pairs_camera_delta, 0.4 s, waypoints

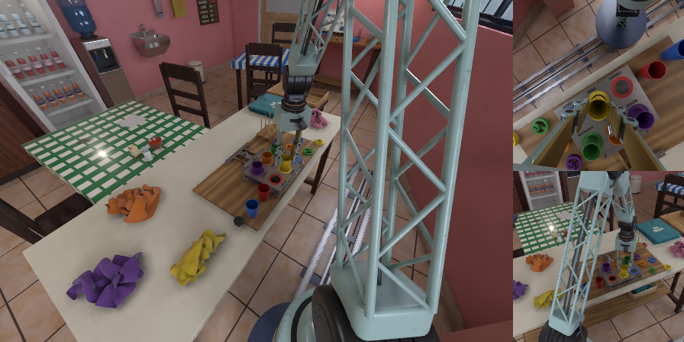R 135 -62 885, 0 72 70, -96 19 -19, 49. Base. Head -22 44. Camera 700, 0 -71 -70

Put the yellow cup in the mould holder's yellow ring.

position x=+0 y=+21 z=+21 rotation rx=+0.2 ry=+0.0 rz=+0.0 grip=-11 | base forward=+0 left=+0 turn_left=+0.0 | head pan=+0.1 tilt=+0.0
